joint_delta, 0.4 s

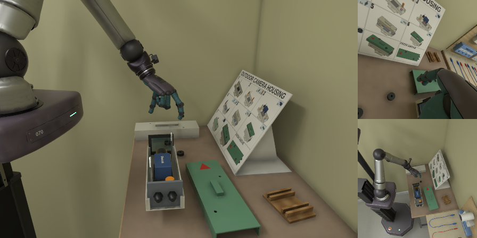R joints -85 39 -22 111 -43 36 119, 330 353 167, 0 -1 -100, 97 -26 1, 96, tips 15 -12 123, 23 105 124, 6 106 125, -10 40 66, -21 40 59. Torso joints 836. Base. Camera 532 -444 455, -18 92 -35, 98 19 0

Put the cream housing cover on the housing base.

R489584558364458460450500t500500501i500500500m500500500r500500500l500500500
